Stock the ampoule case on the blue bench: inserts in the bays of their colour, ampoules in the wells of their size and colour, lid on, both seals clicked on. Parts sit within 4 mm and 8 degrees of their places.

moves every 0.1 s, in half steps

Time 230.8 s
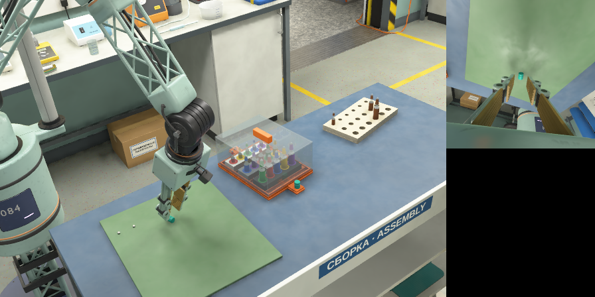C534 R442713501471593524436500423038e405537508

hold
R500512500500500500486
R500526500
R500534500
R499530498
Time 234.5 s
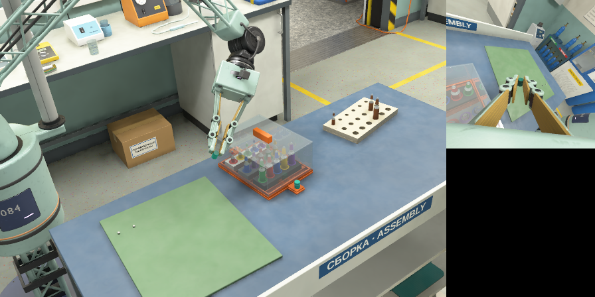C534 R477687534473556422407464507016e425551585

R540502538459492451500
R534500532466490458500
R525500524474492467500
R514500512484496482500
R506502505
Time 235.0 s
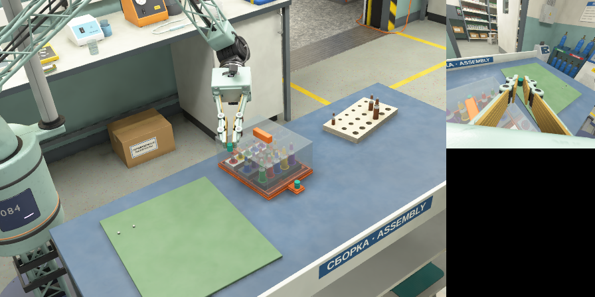C534 R485688542494538408400500507016e427558599

hold
R499500498502500499500
hold
hold
hold
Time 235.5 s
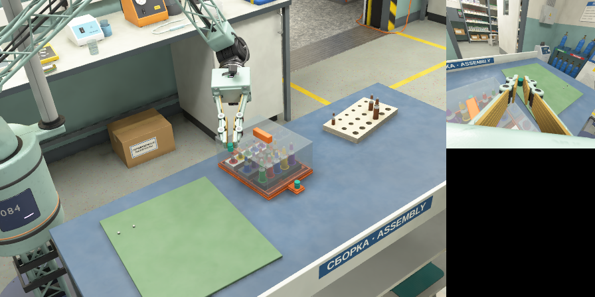C534 R485688542494538408400500507016e427558599

B500501508
B500501524
B500500542
B500500555
R499500503 B500500561
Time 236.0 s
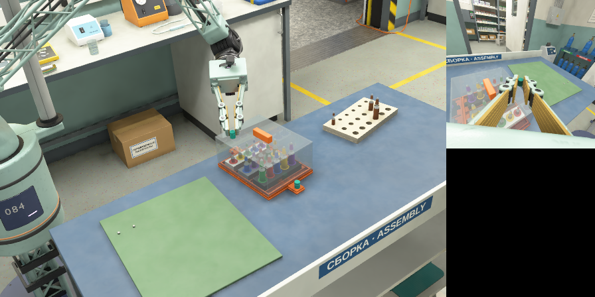C534 R486688563504538407400500496016e422558614

B500500559
B500499549
B500500533
B500500514
hold
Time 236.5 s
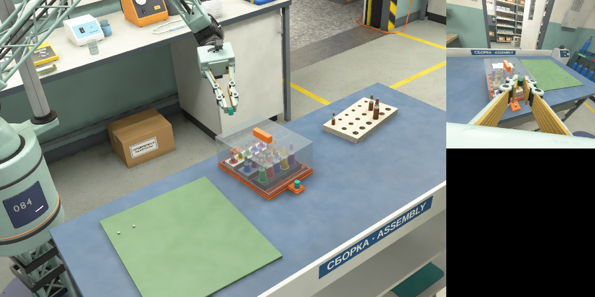C534 R484688593519537409402500480016e413558633

hold
R500500500500500500500
hold
hold
R501516497
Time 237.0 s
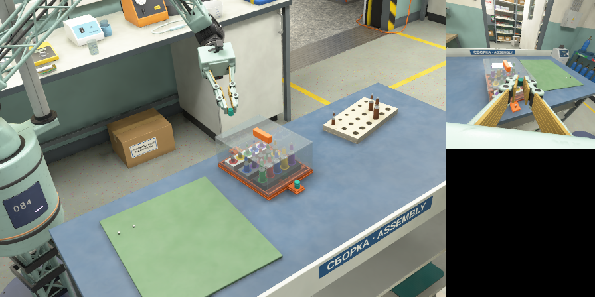C534 R484688592518537409402500481016e413559632

R502534495
R504552494
R504564494
R503578497
R501584497
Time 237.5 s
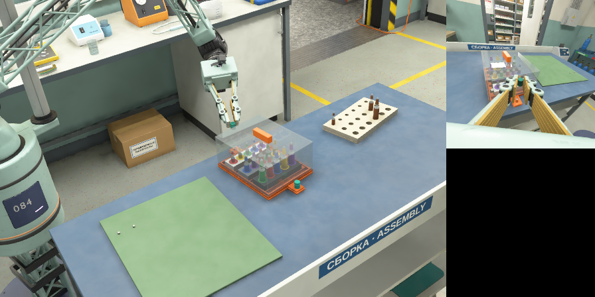C534 R485702590517537409402500481016e420570635

R500572500
R500552500
R500532500
R500518500
hold
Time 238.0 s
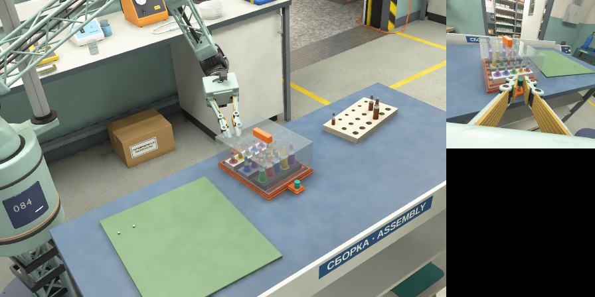C534 R485715590518537409402500481016e424579638

hold
hold
hold
hold
R498502501
R499506503
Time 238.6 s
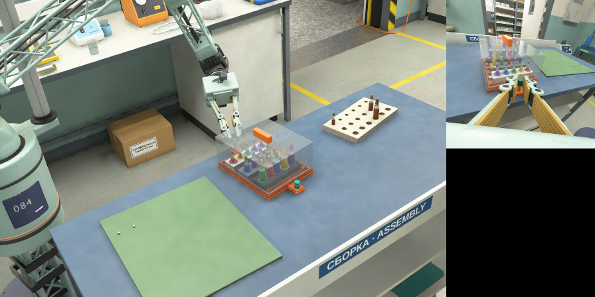C534 R485715590518537409402500481016e424579638

R499508503
R499510503
R500510500
R500510500
R500512500
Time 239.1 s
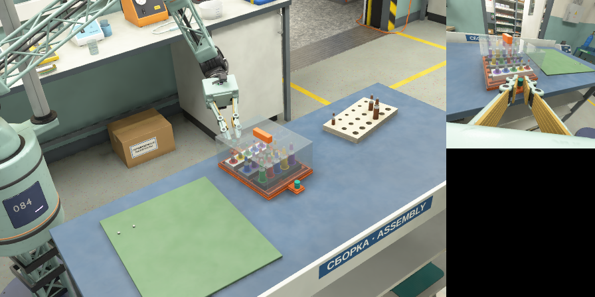C534 R485717591518536409402500481016e424581639

R500500500500500500500
R502500499503500501500
hold
hold
hold
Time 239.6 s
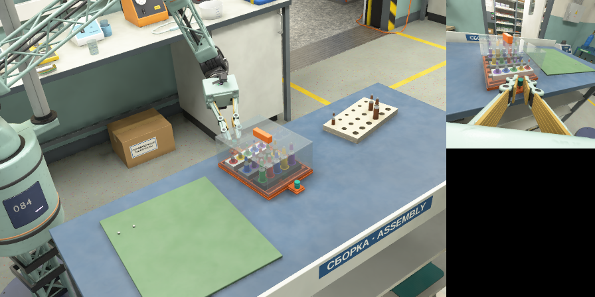C534 R485717591518537409402500481016e424581639

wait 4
R499504498
R499508498
R500510500501500502500
R498512501
R498512501
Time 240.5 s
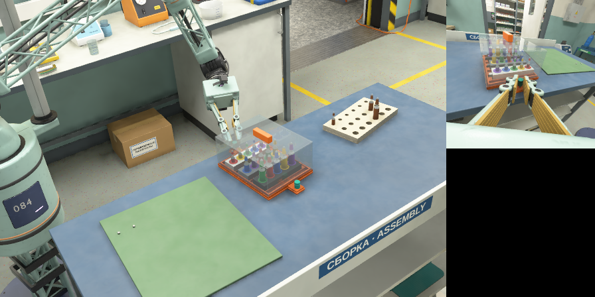C534 R485719590518537409402500481016e425582639

R498510501
R498508501
hold
hold
R498506501
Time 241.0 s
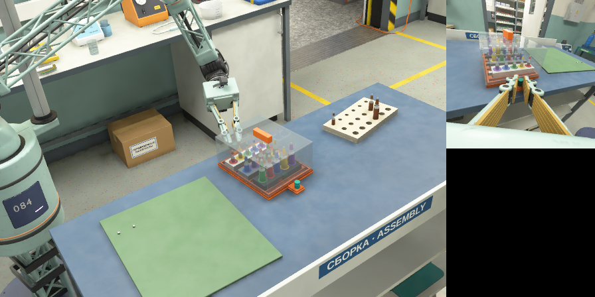C534 R485720590518537409402500480016e425583639

R498510501
R498514501
R498518501
R498520501
R498522501
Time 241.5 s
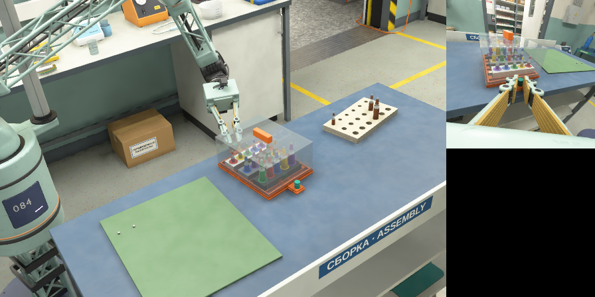C534 R485721590518535408402500480016e426585640

hold
R498522501507500502500
hold
hold
R498510501
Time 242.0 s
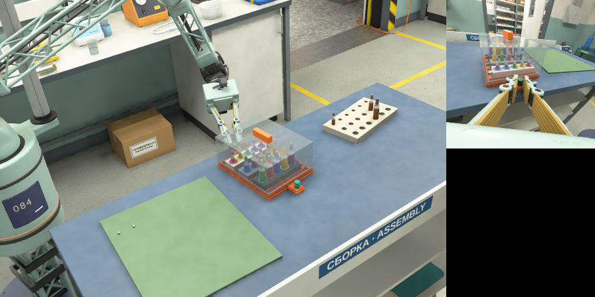C534 R485721590519535408402501480016e426586640

R497502499508500503510
R498500501
R498500501503502501500
hold
hold
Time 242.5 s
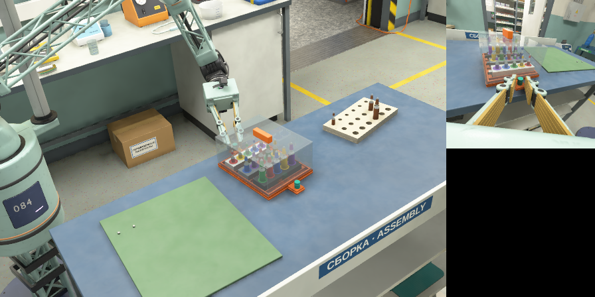C534 R485721591518537409402500481026e425584639

hold
R500496500
R500482500
R500462500500500500540
R499434503500500500540
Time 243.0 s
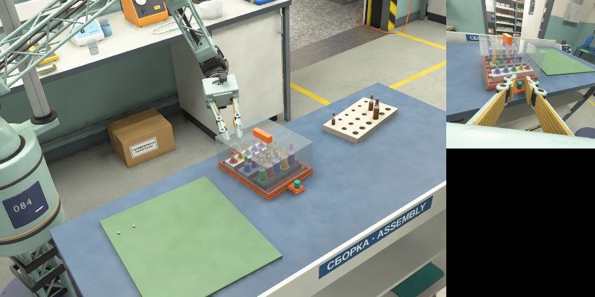C534 R485715591518537409402500481028e424581638

R496412506500500500540
R491400510501500502537
R489398515
R486398520
R486406520
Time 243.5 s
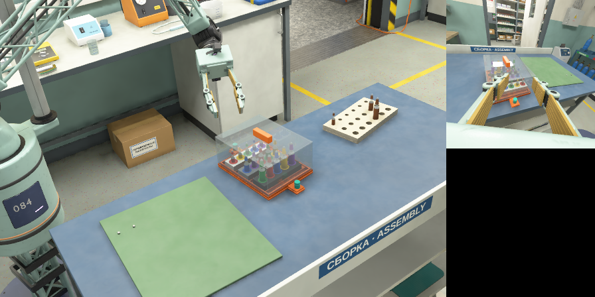C534 R482688594519539410402500480070e413559634

R489424517
R492446512
R497470508
R499486503497502499500
R500496500
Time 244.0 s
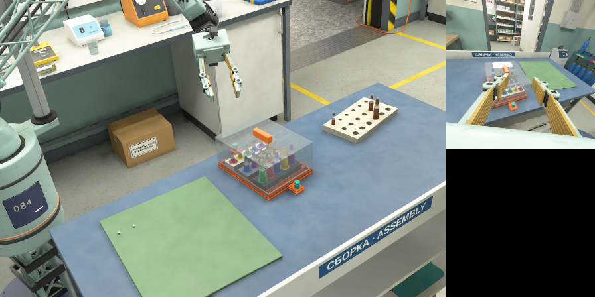C534 R481678597518538409402500480070e407551633

hold
hold
hold
hold
hold
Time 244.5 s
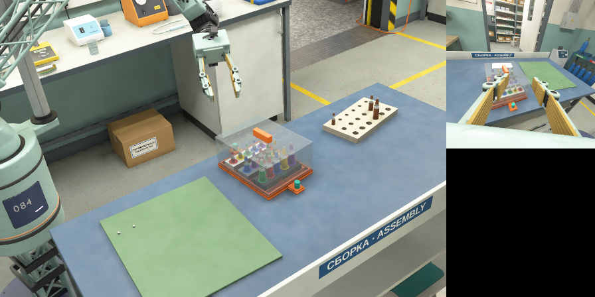C534 R481678597518538409402500481070e407551633

hold
hold
hold
hold
hold
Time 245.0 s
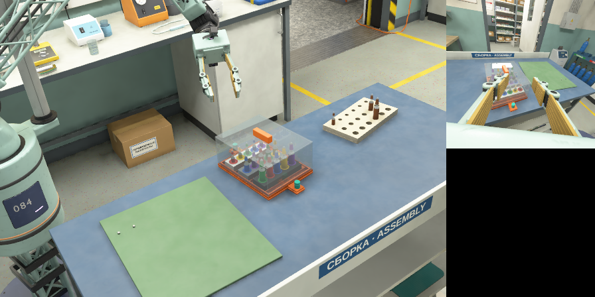C534 R481678597518538409402500481070e407551633

done
